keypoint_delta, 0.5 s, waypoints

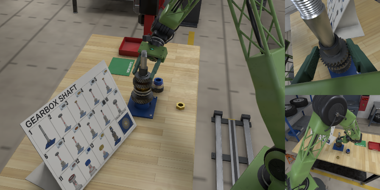R 30 728 1115, -35 54 -77, -91 0 42, 65. Base. Camera 1772, 2 60 80, 100 -4 0

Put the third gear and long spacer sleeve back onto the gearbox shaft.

R500499500512500495488500506 B500500500
